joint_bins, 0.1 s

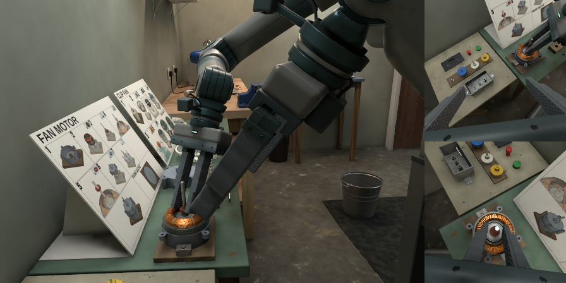R joints 56 29 -88 109 -142 65 46, 571 -15 84, 35 30 -89, 64 -77 -1, 30. L joints 14 27 -6 135 -134 103 -2, 520 217 235, 45 -36 -82, -63 -78 0, 128. Torso joints 910. Base. Camera 603 570 403, -16 -94 -30, -98 18 -5

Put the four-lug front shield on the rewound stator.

129 130 129 132 128 130 129 59 128 128 128 128 128 128 128 255 128 128 128 128
